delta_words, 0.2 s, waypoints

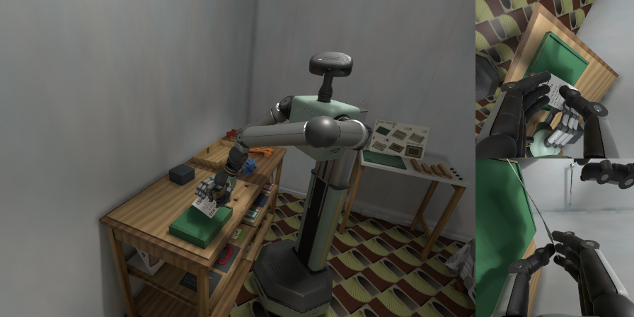R -135 642 923, -62 14 -77, -6 -99 -13, 0, tips 0 -7 144, 23 4 146, 0 7 147, -23 4 145. L -61 596 826, -37 93 -2, -93 -37 -4, 14, tips 0 16 145, 23 -15 147, 0 -15 146, -23 -15 147. Base. Camera 798, 3 43 90, 100 -6 0

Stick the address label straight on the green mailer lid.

R left 1 down 16 away 1 tipaway 4 tipleft 2t500505498i500499499m500493497r500501500 L right 0 tipaway 0t500500500i500501500m500500500r500501500 B500500500
